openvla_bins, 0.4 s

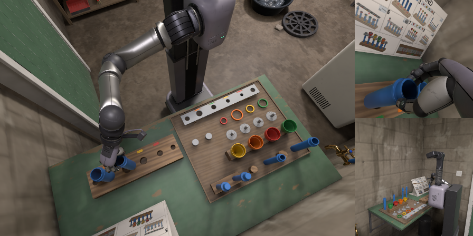R -202 150 640, 5 36 93, -43 85 -30, 31, tips 13 17 104, 20 60 105, 5 60 105, -8 36 47. Base. Camera 869, -3 -36 -93

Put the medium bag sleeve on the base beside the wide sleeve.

118 136 141 128 131 133 49 128 128 128 128 128 128 128 128 128 128 128 128 128 128 128
